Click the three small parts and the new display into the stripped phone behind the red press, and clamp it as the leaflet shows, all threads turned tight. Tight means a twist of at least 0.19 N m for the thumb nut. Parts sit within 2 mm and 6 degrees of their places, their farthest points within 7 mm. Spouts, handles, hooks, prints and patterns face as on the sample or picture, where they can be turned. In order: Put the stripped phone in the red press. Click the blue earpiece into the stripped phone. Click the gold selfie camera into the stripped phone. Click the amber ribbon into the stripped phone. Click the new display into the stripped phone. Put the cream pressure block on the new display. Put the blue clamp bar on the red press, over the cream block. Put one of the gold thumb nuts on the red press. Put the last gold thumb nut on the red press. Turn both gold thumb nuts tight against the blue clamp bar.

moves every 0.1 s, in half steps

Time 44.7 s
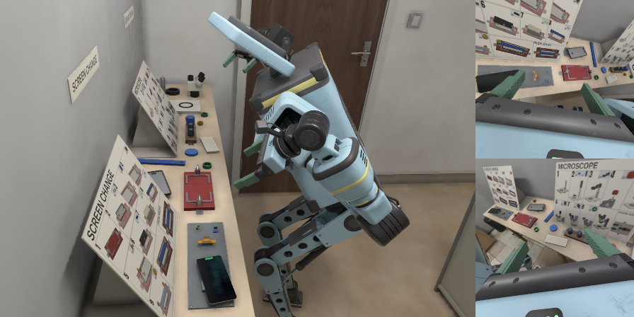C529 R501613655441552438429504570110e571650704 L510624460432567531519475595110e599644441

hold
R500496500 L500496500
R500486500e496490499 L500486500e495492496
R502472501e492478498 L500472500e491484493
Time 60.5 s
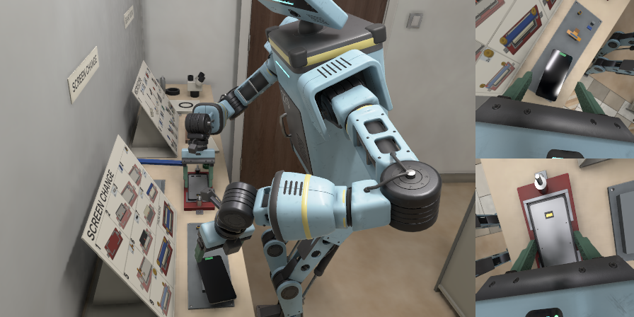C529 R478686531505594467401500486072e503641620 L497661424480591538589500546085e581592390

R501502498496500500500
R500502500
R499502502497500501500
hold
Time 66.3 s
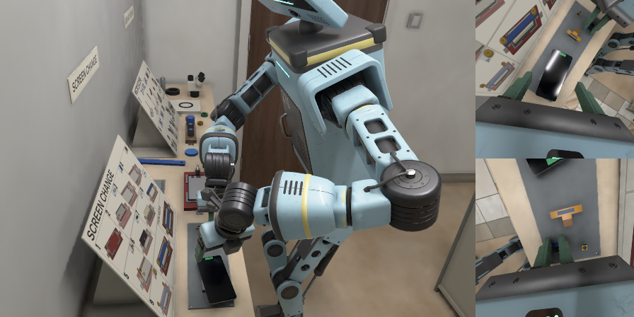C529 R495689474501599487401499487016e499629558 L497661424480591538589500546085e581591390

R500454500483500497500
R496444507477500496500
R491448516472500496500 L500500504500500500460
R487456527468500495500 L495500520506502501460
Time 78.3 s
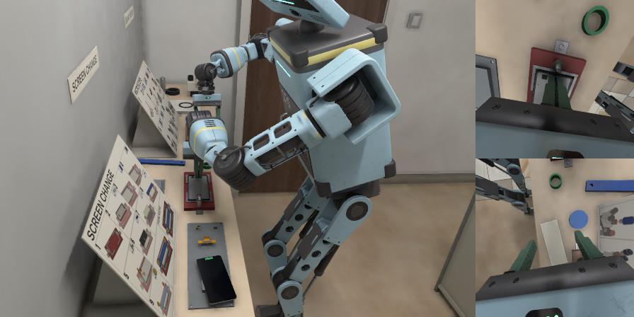C529 R479665613509594467403500474076e533592676 L475683547498600501599502511003e507631476

L504542493
L504542493
hold
hold
L502516497
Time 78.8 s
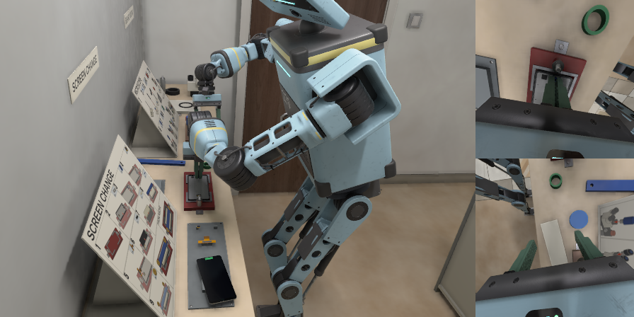C529 R479665613509594467403500474076e533592676 L475684547498600501599502511003e507632475

L500490496
L503456479
L503426458501502503521
L503440435506502513500
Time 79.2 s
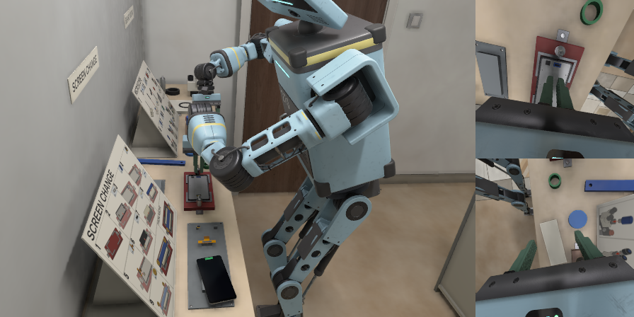C529 R479665613508594467403499474076e533592676 L476673541497600501599503510015e505630470

L501468418509502524500
L503486407511502529500
L504490401511502529500
L507494400509502521500
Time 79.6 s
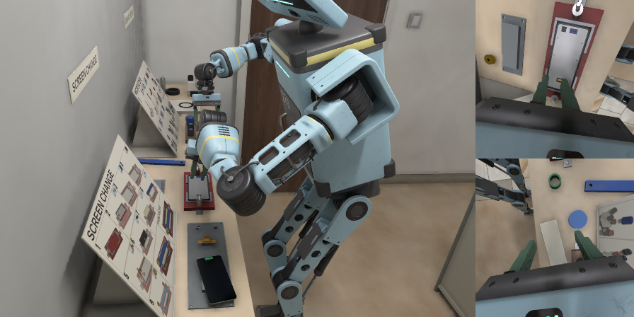C529 R479665613509594467403500474076e533592676 L476669520476597509597523510024e511630445

L508500398505504512500
L511504398497504494500
L515508398489502475500
L516512401486502469500
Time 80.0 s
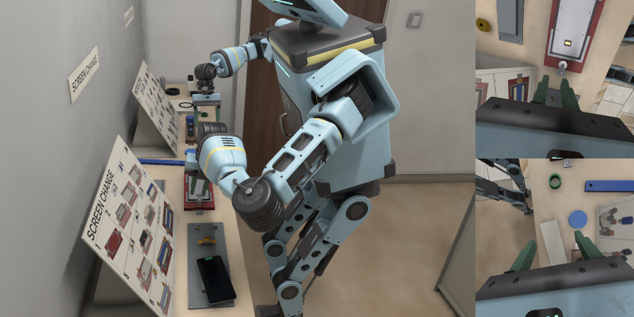C529 R479665613509594467403500474076e533592676 L479671498484599506599516507024e519625425

L516518405486502469500
L514528416491502476500
L512538426494502487500
L509540445497500494500
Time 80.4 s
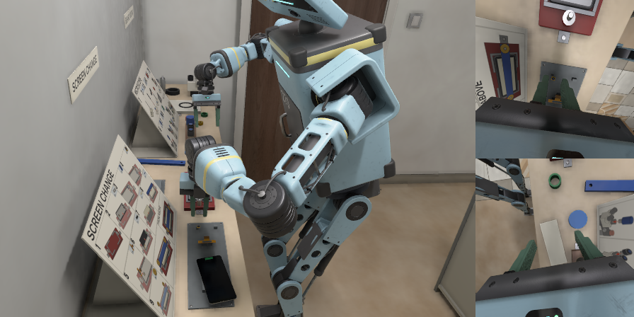C529 R479665613509594467403500474076e533592676 L482677480499600500600501505024e525621416

L503532467
L502520485
hold
hold
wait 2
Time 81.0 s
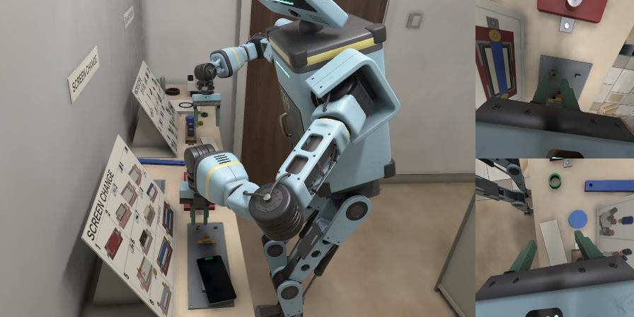C529 R479665613509594467403500474076e533592676 L482681477499600500600501505024e528621414

hold
hold
L497512501500504500500
L495524501500506500500
L497524501
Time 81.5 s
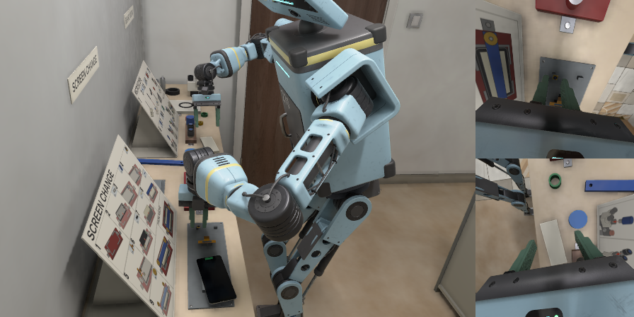C529 R479665613509594467403500474076e533592676 L481684477499600500600501503024e528622415

L500518500500502500500
L500510500
hold
hold
L500500500500500500484
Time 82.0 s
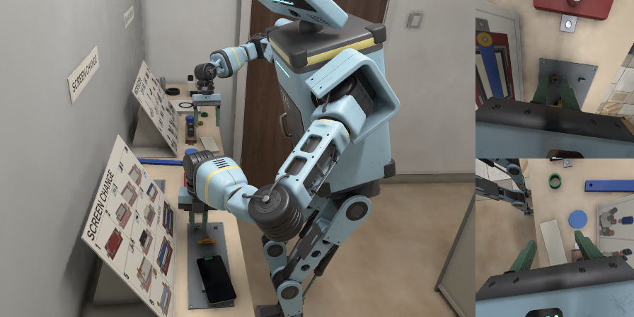C529 R479665613509594467403500474076e533592676 L481686477499600500600501502024e528623415

hold
hold
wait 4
L506498501
hold
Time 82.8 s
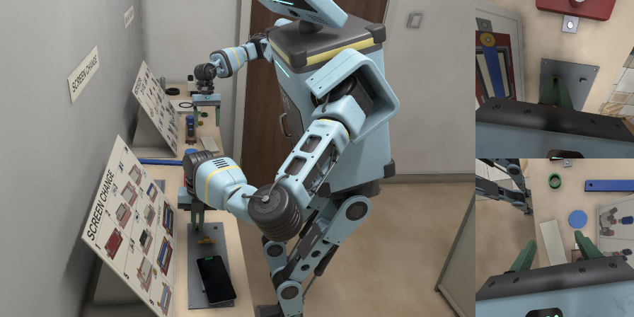C529 R479665613509594467403500474076e533592676 L480685477498600500600502502009e528623415

hold
L506498501
L506496501
hold
hold
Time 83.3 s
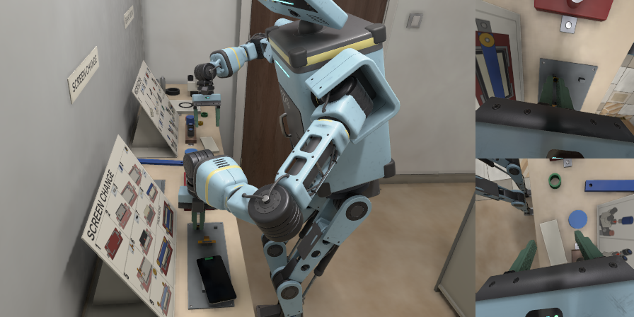C529 R479665613509594467403500474076e533592676 L481685477499600500600501502008e528623415

L501498498
hold
hold
hold
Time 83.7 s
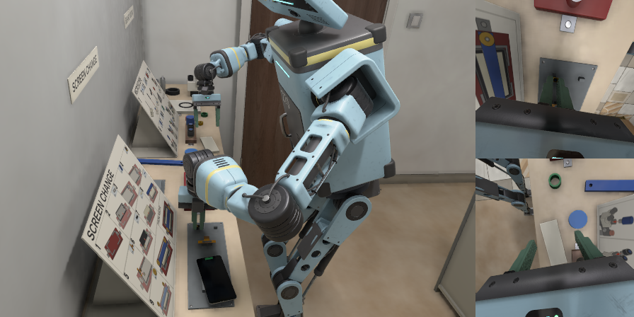C529 R479665613509594467403500474076e533592676 L481685477499600500600501502008e528623415

L497478512
L497456526
L493442544
L489438558501498505500
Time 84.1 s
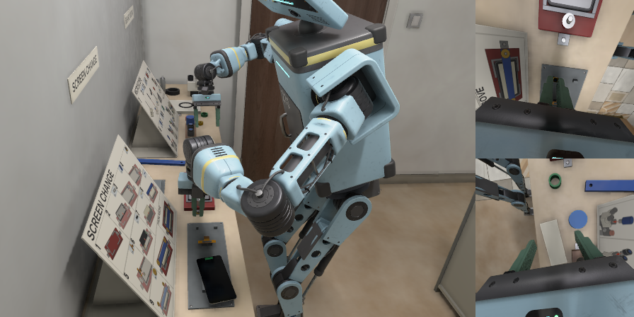C529 R479665613509594467403500474076e533592676 L480675484498600500600502502008e524622418

L483452573507496516500
L480472583511496525500
L478486591514498531500
L476490597513496530500
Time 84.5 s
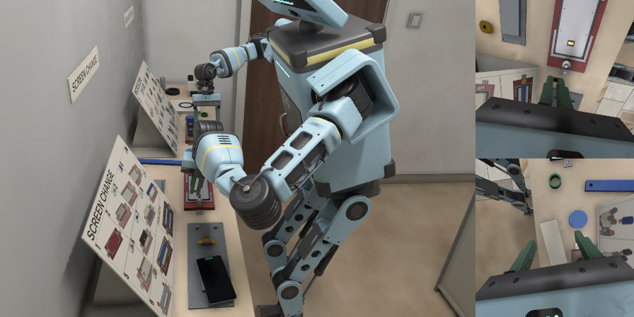C529 R479665613509594467403500474076e533592676 L476669503479597508598520506008e518624426

L479494601510496519500
L481500600504496505500
L485504598495496488500
L489508595491496476500
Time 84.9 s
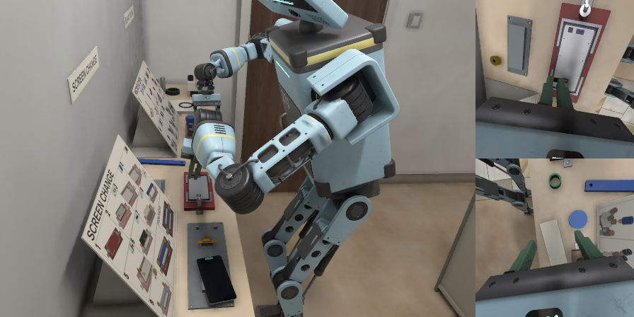C529 R479665613509594467403500474076e533592676 L472669525480598508598519509008e509628445

L492512594489498471500
L495518589489498471500
L494532575491498479500
L493548556494498490500
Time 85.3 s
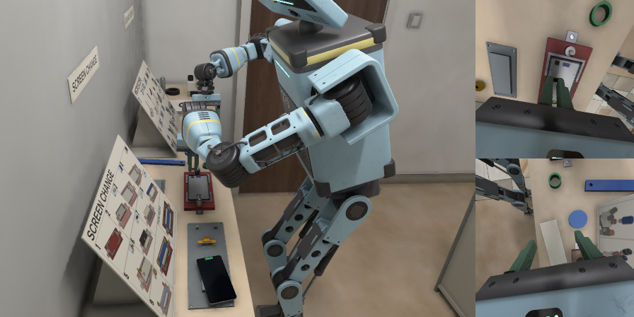C529 R479665613509594467403500474076e533592676 L471675543498600500599502510008e502626470

L495550536498498496500
L497540517
L499522506502500501500
hold
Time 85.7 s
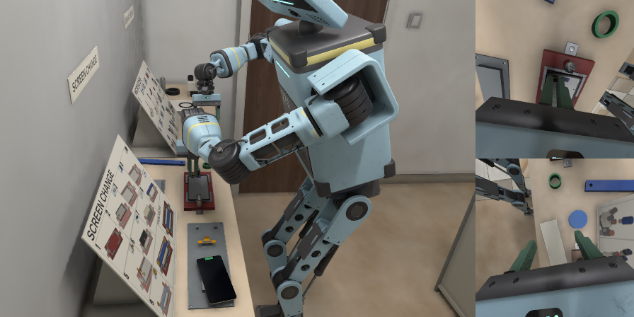C529 R479665613509594467403500474076e533592676 L470682547499600499599501511008e503627476

hold
hold
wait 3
L499510497
L499516497
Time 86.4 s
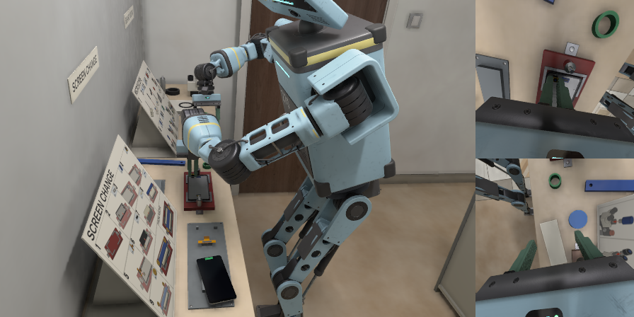C529 R479665613509594467403500474076e533592676 L470682546499600500599501511008e503628476

L499512497500498500500
hold
hold
L500502500500500500504
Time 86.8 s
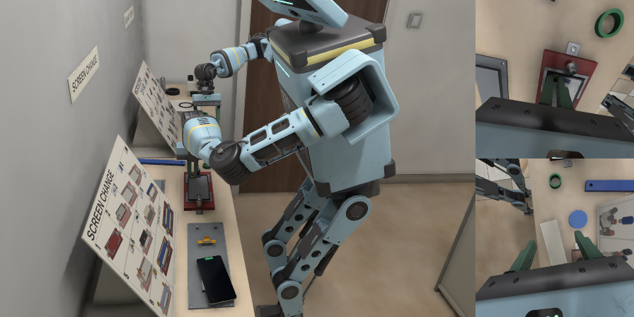C529 R479665613509594467403500474076e533592676 L470683546499600500599501511008e504628476

hold
hold
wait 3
L498498499
L498494499500500500487
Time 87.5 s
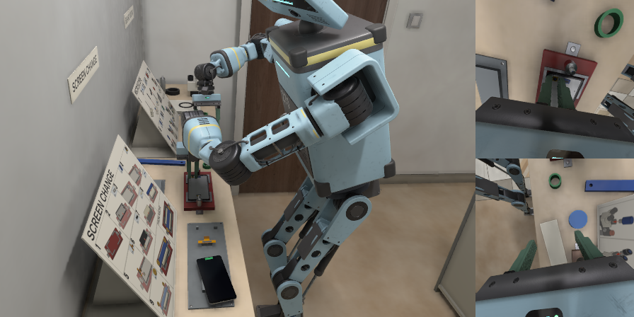C529 R479665613509594467403500474076e533592676 L470683546499600500599501511012e504628476

L498492499
hold
hold
hold
L502506501
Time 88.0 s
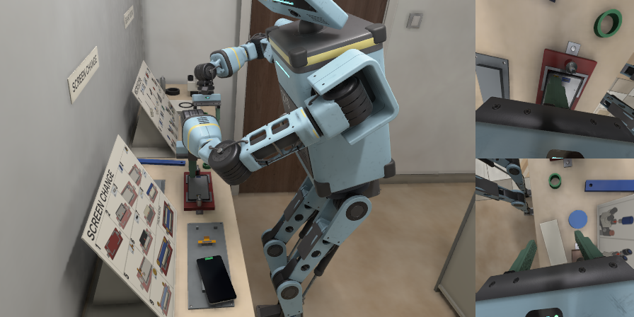C529 R479665613509594467403500474076e533592676 L470682546499600500599501511000e503628476

L502512501
L500516500
L501520498
L502526497
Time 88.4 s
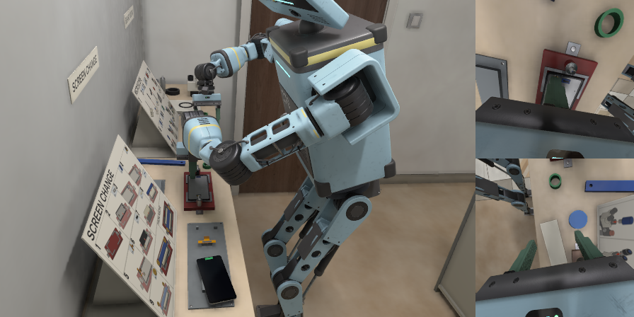C529 R479665613509594467403500474076e533592676 L470683546499600500599501511000e504628476

L502532497
L503536495
L503540495
hold
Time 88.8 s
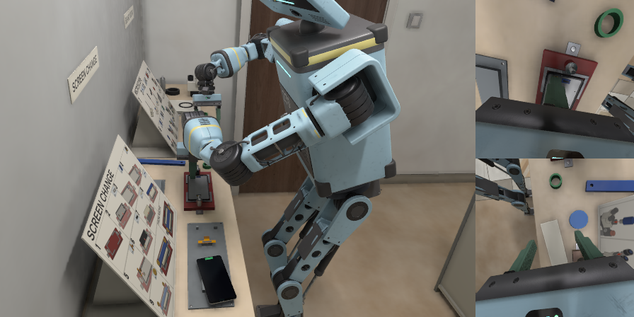C529 R479665613509594467403500474076e533592676 L470684546498600501599502511000e504628476

hold
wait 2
L502516497
L500490496e502502501
L504456481
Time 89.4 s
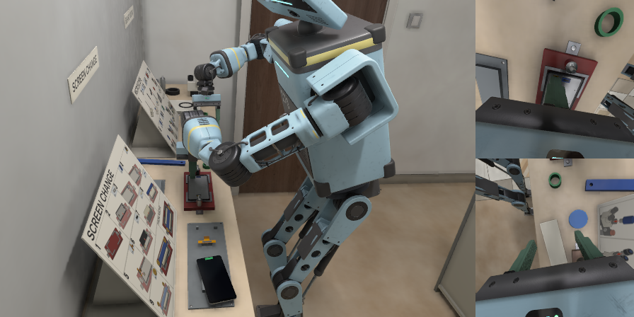C529 R478665613509594467403500474076e533592676 L470682546499600500599501511000e504629475

L508428463501500503531
L513442438503500511500
L513466417507500520500
L516484408509500524500
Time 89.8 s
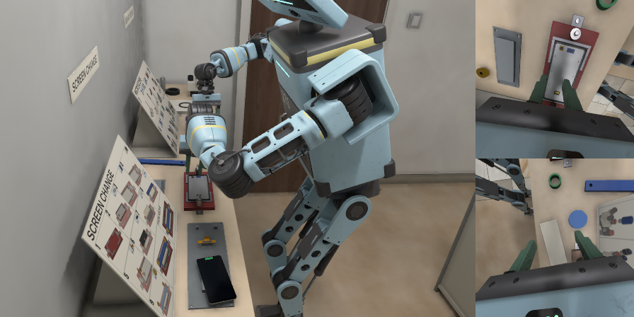C529 R479665613509594467403500474076e533592676 L472671531488599504599512511031e504627459

L518490404509500524500
L518494404509500524500
L518496404509500521500
L520498405502500508500
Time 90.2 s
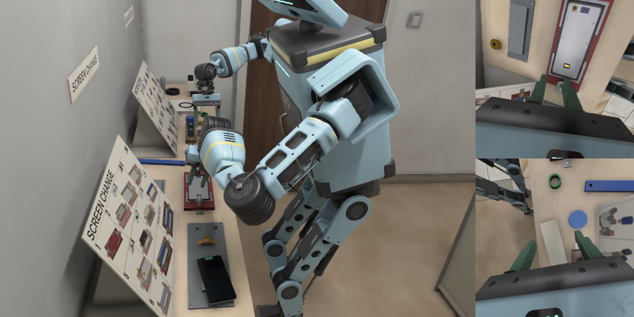C529 R479665613509594467403500474076e533592676 L476669509472595510595527513031e515627433

L522502402497498494500
L526506399494500483500
L530510400492500474500
L529512401489500471500
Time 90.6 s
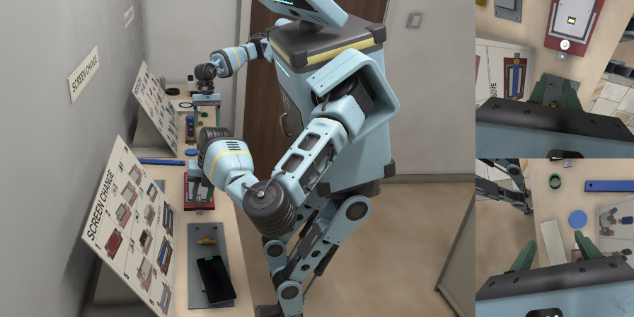C529 R479665613509594467403500474076e533592676 L482670488485599505598514512031e525622417

L528516403489500471500
L524524410491500479500
L522534422495498488500
L516534444497498494500
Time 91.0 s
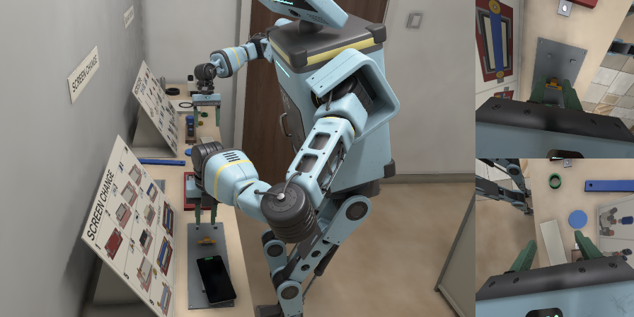C529 R479665613509594467403500474076e533592676 L487676469499600500599501512031e534617408

L508528466499500497500
L503516483
hold
L500502500
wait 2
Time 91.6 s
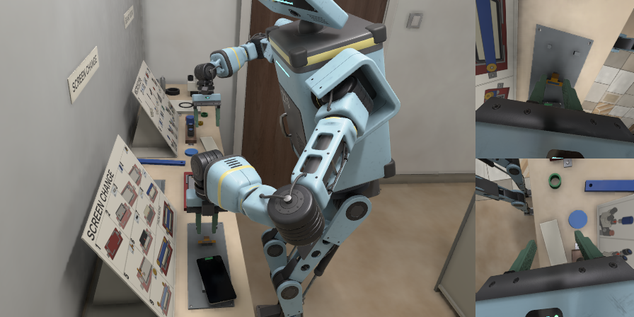C529 R479665613509594467403500474076e533592676 L488679466499600500599501512031e537616406

hold
hold
L502516501
L502530501498502499500
L500530500
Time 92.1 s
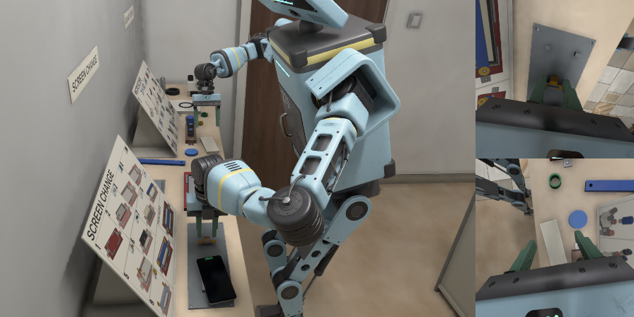C529 R479665613509594467403500474076e533592676 L488683466500600499599500511031e537618406

L499520502
L500512500
hold
hold
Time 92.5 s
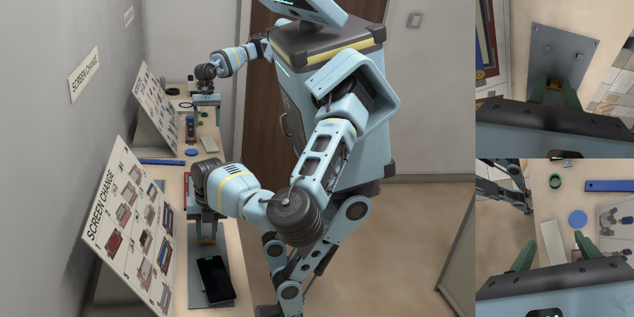C529 R479665613509594467403500474076e533592676 L488685466500600499599500511031e537619407

L502500501500500500481
hold
L500500500
hold
hold
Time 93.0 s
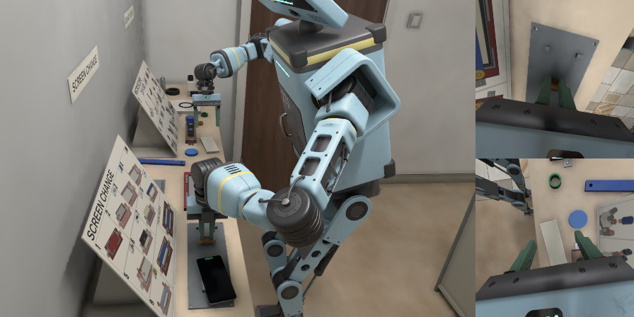C529 R479665613509594467403500474076e533592676 L488685466500600499599500511015e537619407

hold
L497476512
L494452527
L488438544501500503500
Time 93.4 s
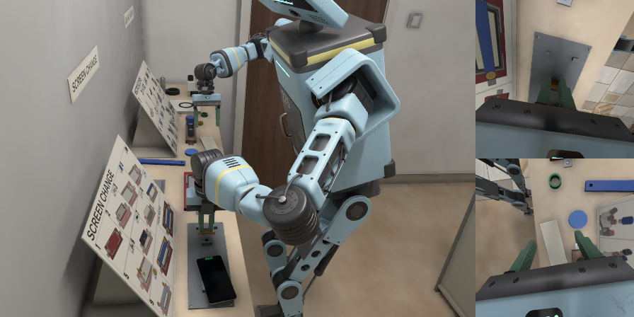C529 R479665613509594467403500474076e533592676 L487679470499600500599501511015e535618408

L488436558502500508500
L483452566505500519500
L479474569506500529500
L476486574508500535500
